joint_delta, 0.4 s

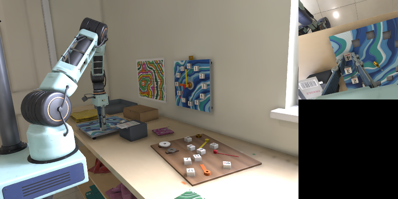R joints -28 43 35 95 -30 52 -107, 347 419 57, 0 0 -100, -3 100 0, 24. Torso joints 307. Base. Camera -50 -698 404, 54 82 -18, 83 -55 -7

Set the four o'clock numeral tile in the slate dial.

R502496501505501498501512 B500500500
